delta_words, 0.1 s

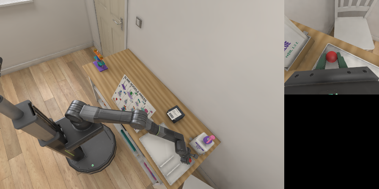R 500 1134 166, 56 80 -23, -38 0 -93, 34. Base. Camera 1928, 9 83 55, 99 -11 0

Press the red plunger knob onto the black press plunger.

R up 10 close 9 B500500500
